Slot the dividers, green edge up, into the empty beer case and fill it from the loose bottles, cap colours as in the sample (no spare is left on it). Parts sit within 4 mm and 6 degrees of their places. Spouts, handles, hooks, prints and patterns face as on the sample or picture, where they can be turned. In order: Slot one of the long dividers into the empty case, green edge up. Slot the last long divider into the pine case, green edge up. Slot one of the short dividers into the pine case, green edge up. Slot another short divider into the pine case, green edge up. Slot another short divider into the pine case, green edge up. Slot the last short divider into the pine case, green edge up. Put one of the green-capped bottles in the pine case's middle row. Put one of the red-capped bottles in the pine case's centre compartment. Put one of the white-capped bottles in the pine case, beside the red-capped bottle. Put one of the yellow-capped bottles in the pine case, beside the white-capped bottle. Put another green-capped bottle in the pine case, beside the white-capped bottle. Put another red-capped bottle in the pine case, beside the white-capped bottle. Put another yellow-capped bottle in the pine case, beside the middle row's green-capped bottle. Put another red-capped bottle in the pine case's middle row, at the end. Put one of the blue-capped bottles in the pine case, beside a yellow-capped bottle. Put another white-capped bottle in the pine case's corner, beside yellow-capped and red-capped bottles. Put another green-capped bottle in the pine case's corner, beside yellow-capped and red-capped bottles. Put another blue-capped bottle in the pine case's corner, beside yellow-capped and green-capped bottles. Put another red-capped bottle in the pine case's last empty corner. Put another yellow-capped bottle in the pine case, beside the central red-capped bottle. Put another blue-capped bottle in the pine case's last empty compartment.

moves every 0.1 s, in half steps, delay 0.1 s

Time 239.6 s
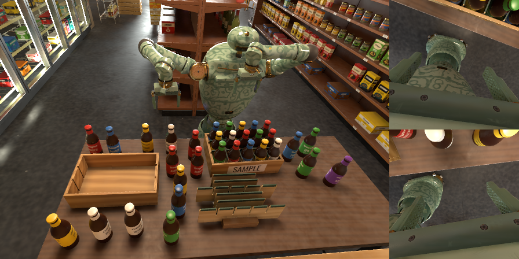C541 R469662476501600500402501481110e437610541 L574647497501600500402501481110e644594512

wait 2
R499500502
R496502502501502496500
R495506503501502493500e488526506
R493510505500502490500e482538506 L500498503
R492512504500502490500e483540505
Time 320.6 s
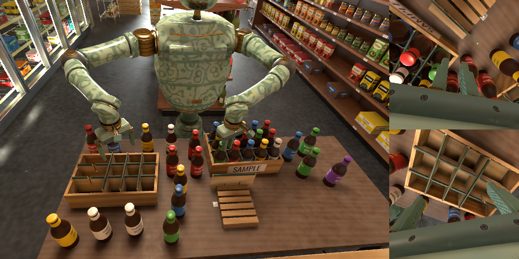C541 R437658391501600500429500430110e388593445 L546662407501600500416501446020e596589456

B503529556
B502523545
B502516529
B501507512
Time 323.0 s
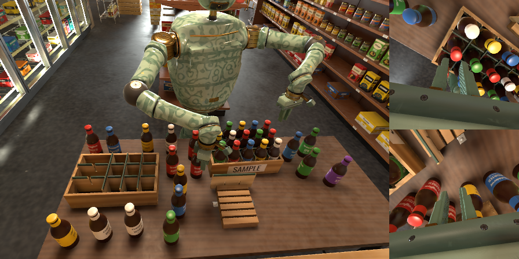C541 R522676391500600500481500402020e457606415 L615650451500600499408500460020e650584517

R596538517498474499500 L545484540503512500500
R596538517498476499500 L524490521501508498500
R594536516498476499500
R580530512498480499500
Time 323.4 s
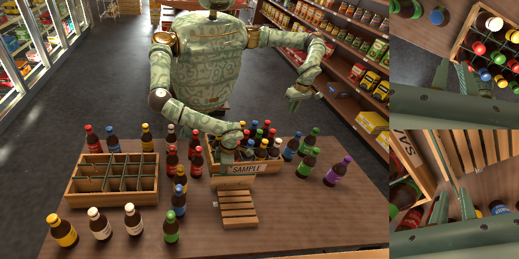C541 R541683395500600500498500400020e473611416 L623647458500600500405500468020e652583524

R557522509498484499500
R529512505
hold
hold
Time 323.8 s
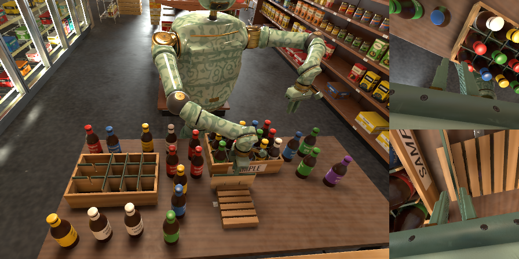C541 R555688397500600500510500400020e487615420 L623647458501600500405501468020e652583524

hold
hold
hold
R498520499
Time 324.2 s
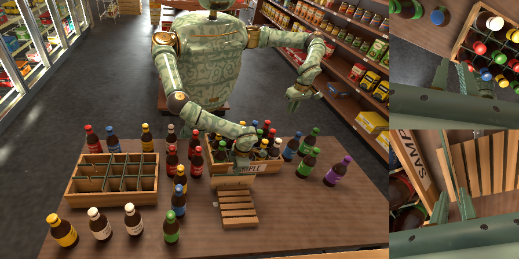C541 R555688397500600499509499400020e487615420 L623647458501600500405501468020e652583524

R498544496
R498566499
R498574499
R499568502
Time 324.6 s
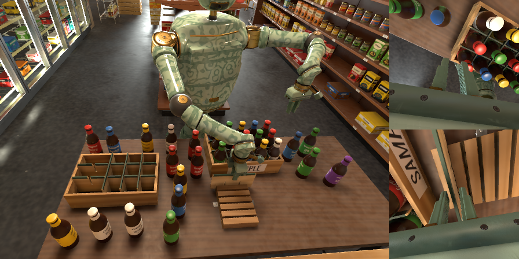C541 R554699396500600500509500400020e490620423 L623647458501600500405501468020e652583524

R499554502
R499532502
R500512500499498502480
hold
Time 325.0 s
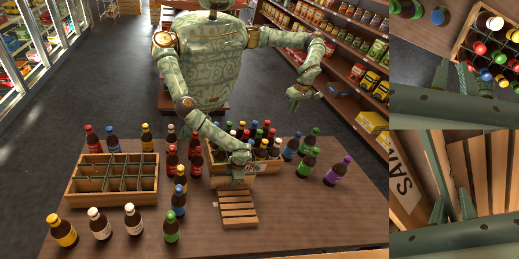C541 R554709396500600499510499400020e494625428 L623647458501600500405501468020e652583524

R500500500500500500500
hold
R499496502
R499478502e487484485
R500454500
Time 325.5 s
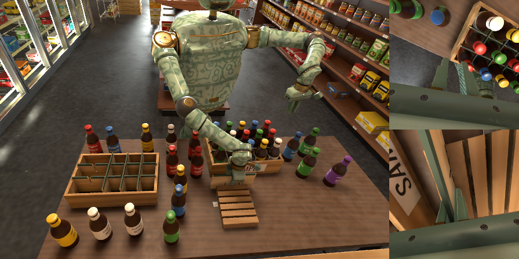C541 R554709396500600499510499400004e495625428 L623647458501600500405501468020e652583524

R500438500
R500428500
R500422500
R499420502
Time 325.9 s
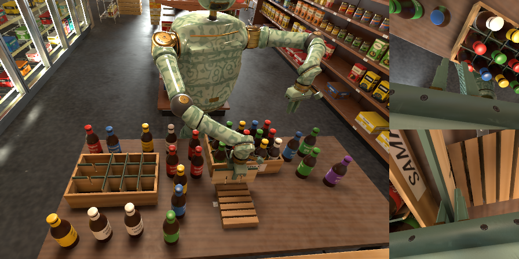C541 R554697396500600499510499400004e490619422 L623647458501600500405501468020e652583524

R499430502500500500500
R500442500
R500466500
hold
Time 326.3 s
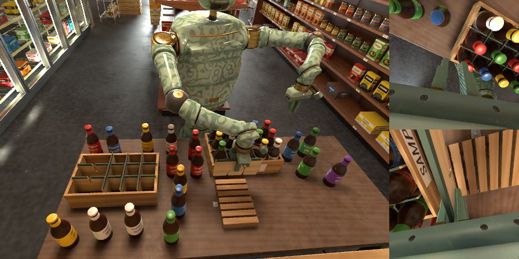C541 R554682396500600499510499400004e486612418 L623647458501600500405501468020e652583524

hold
R474492500500508500500
R443484501500516500500
R416478500500522500500
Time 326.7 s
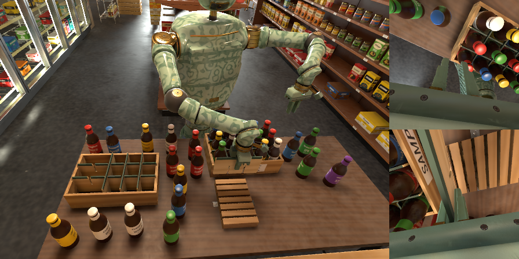C541 R551680396500600499506499400004e479610416 L623647458501600500405501468020e652583524

R402474499500528500500e401472483
R394472498502530501500
R393472500503530500500
R393472500502530501500
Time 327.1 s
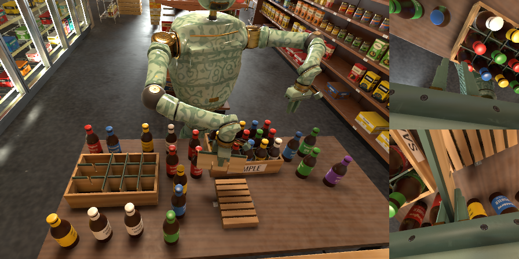C541 R532675396500600498488498401004e463605414 L623647458501600500405501468020e652583524

R393472500502530501500
R392472502502530501500
R392472502502530501500
R393472500502530501500
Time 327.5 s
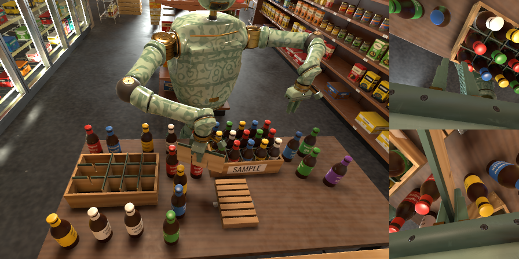C541 R510669396500600499466499406004e440600417 L623647458501600500405501468020e652583524

R393472500502530501500
R393472500502530501500
R392474499500532500500
R390482500499532502500
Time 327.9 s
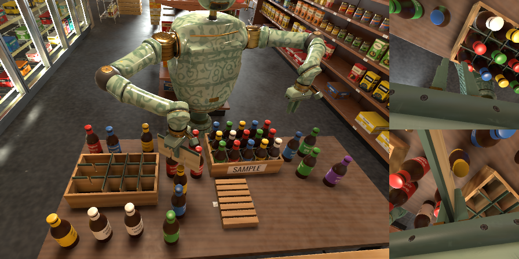C541 R484663396500600500443500418004e417594430 L623647458501600500405501468020e652583524

R390492500500530503500
R392506499502530501500
R394516498502530501500
R394520498500530500500
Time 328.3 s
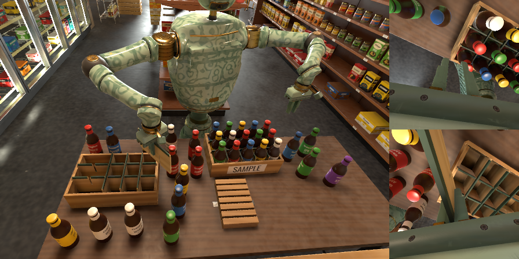C541 R463662395500600500428500431004e406592440 L623647458501600500405501468020e652583524

R393520500500530500500
R393520500499530502500
R395520501499528502500
R395520501500528500500
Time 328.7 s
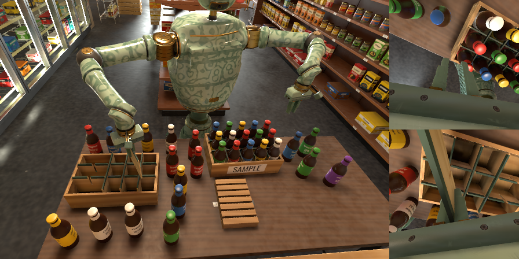C541 R440667395500600500414500449004e398590451 L623647458501600500405501468020e652583524

R396520500500530500500
R396520500502530501500
R393520500500530503500
R395520501499530502500
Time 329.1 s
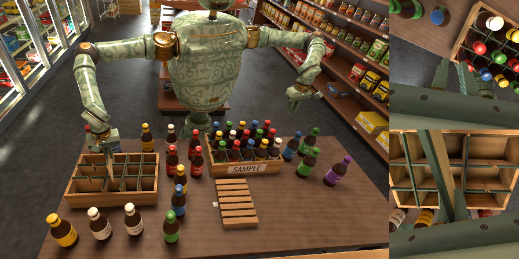C541 R416672395500600501405501470004e395588458 L623647458501600500405501468020e652583524

R400524501499528502500
R432534500499520502500
R466540498499512502500
R487528500
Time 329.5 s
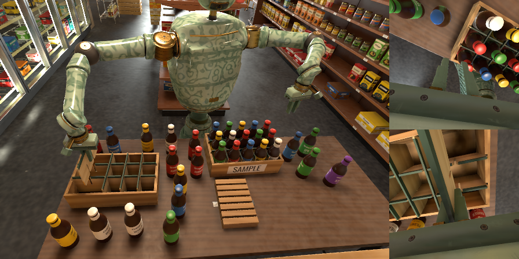C541 R396679395500600501401500490004e395589458 L623647458501600500405501468020e652583524

hold
R502498501500500500500
R502498501
hold
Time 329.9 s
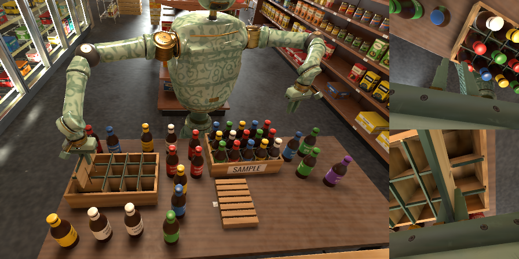C541 R395681394499600501400500491004e395589457 L623647458501600500405501468020e652583524

R502502501
R502506501
R502518501
R502528501
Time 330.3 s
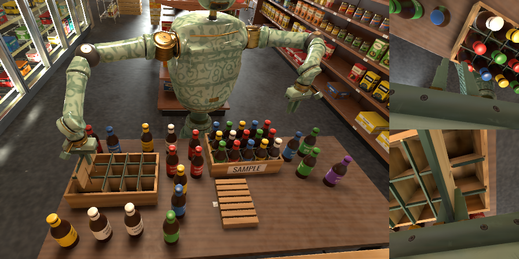C541 R395682395500600501400500491004e395589457 L623647458501600500405501468020e652583524

R500534500
R500536500
R500540500
R500548500500500500500
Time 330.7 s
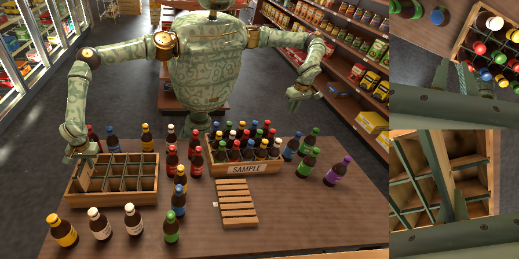C541 R395690395500600501400500491004e397592453 L623647458501600500405501468020e652583524

R500562500
R500570500
R499566502
R499554502
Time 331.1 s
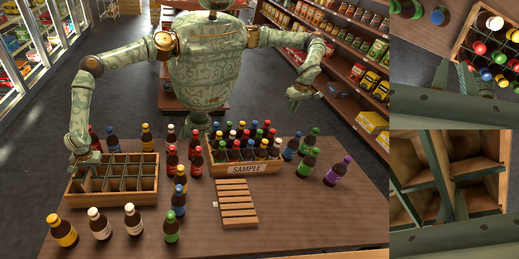C541 R395703395500600502400500491004e402598447 L623647458501600500405501468020e652583524

R500532503
R502512501500500500516
R500502500
hold
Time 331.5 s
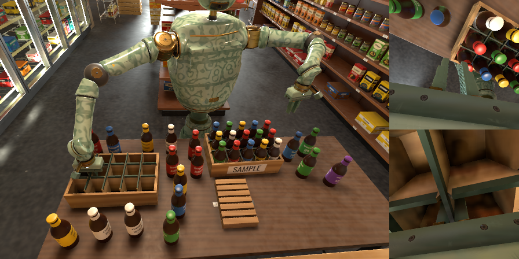C541 R395711395500600501400500491015e405603444 L623647458501600500405501468020e652583524

hold
hold
hold
hold
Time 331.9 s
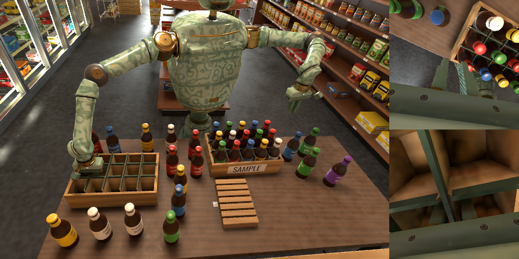C541 R395711395500600502400500491020e405604444 L623647458501600500405501468020e652583524

hold
R500472500 L526512500500506500532
R500440500 L554524502500512500500
R502412501 L579536503500516500500
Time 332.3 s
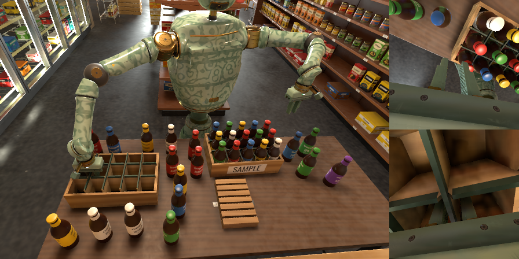C541 R395709395500600502400500491020e404602445 L625648458501600501405501470037e652584524

R502396501 L592544503500520500500
R499388502 L598548501500522500500
R499388502 L598546501500522500500
R500388500 L600546502498522499500
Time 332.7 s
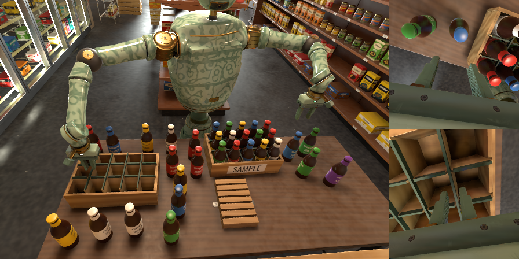C541 R395687395500600501400500491020e396591454 L644657458500600501401500484052e653590528

R502392501e482478539 L598546501498520499500
R500410500e488490531 L583540501498518499500
R500434500 L561528500498514499500
R500464500 L531514499
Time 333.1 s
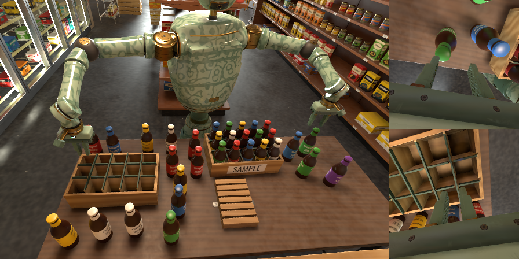C541 R395663394499600501400499492020e392585464 L666668459500600501400500501052e652596527

R500488500
hold
L500500500
hold
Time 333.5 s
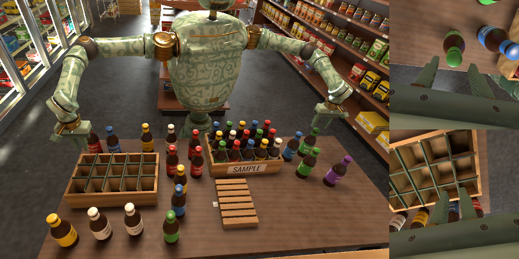C541 R395660394500600501400500492020e392585464 L668669459500600501400500503052e652596527

hold
L500514500
L498538499
L498554499
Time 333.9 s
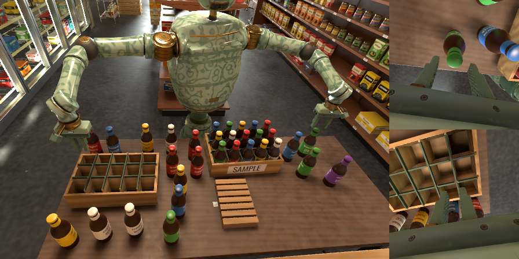C541 R395660394500600501400500492020e392585464 L668670459500600501400500502052e652597526

L500556500
L500542500
L502520501500500500460
L499504502500500500460
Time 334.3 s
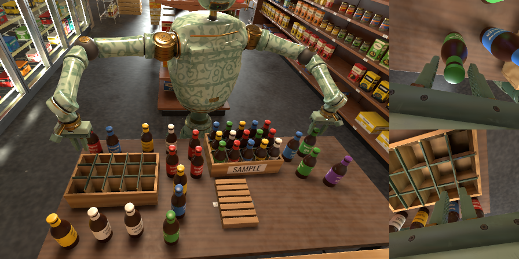C541 R395660394500600501400500492020e392585464 L668681458500600501400500502052e651602524

L499500502498500499460
hold
L500500500
L500486500
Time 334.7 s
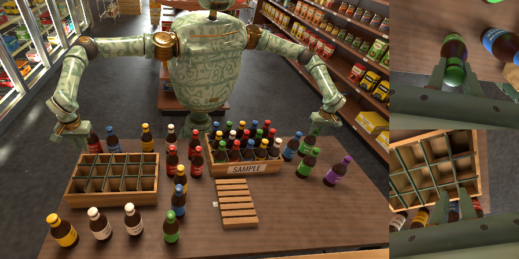C541 R395660394500600501400500492020e392585464 L668682459501600500400501502029e651602524

L500460500
L501434498e507466511
L500422500
L498412499
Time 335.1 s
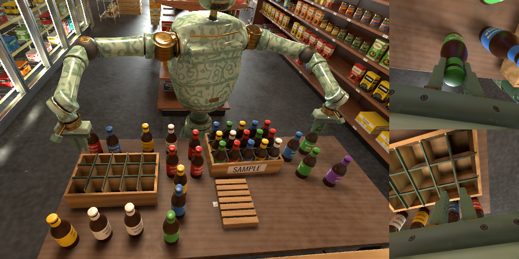C541 R395660394500600501400500492020e392585464 L668675459500600501400500502029e652599526

L500406500
L500398500
L500390500
L500384500
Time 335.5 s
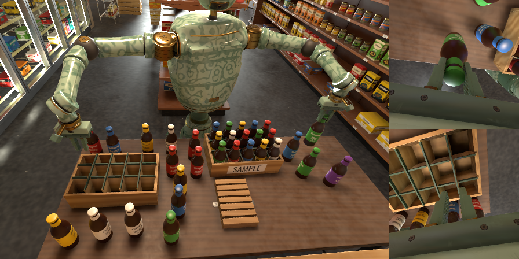C541 R395660394500600501400500492020e392585464 L668656459500600501400500502029e653591528

L498382499
L500396497
L500418497
L500446500
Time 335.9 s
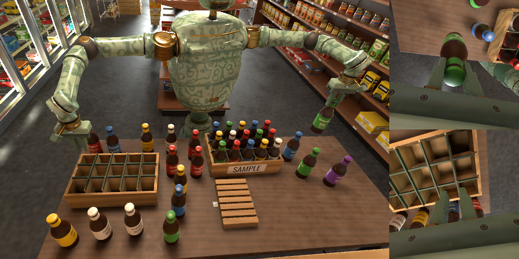C541 R395660394500600501400500492020e392585464 L668633459500600501400500502029e653582529

L500474500
hold
hold
hold
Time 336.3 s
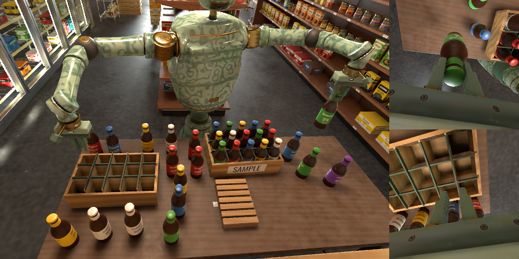C541 R395660394500600501400500492020e392585464 L668626458500600500400500502029e652580528

hold
hold
L497494500
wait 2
L499496502
B500498495
B499491484
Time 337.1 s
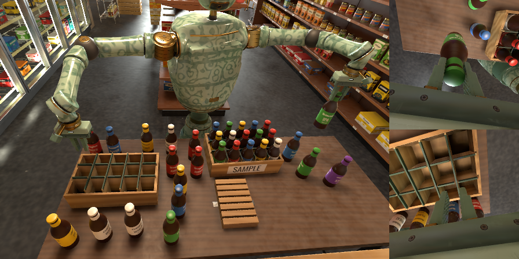C541 R395660394500600501400500492020e392585464 L668626458500600500400500502029e652580528

B497483468
B496476453
B495470442
B494466435
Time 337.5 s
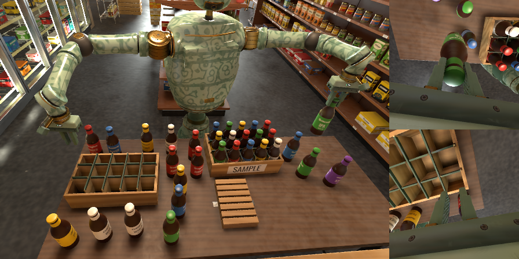C541 R378660404500600501400499501020e381585474 L655626443500600500401500511029e646580514

B493465432
B493465433
B494468438
B495472446
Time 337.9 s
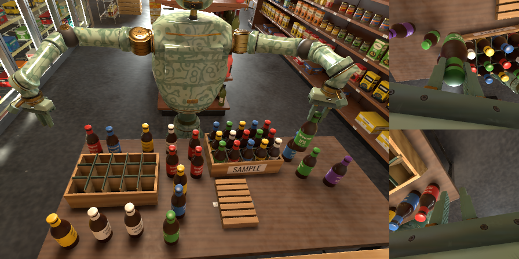C541 R337660435500600501403500523020e354585505 L616626411501600500406500533029e620580479

B496479458
B498486473
B499494488
B501495490
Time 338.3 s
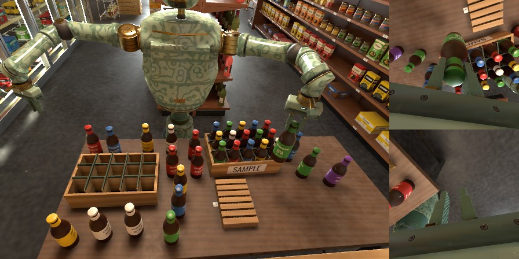C541 R319661454501600501406500534020e346585518 L594626398501600500410501543029e609580468

B503490479
B506482463
B507475449
B508470439
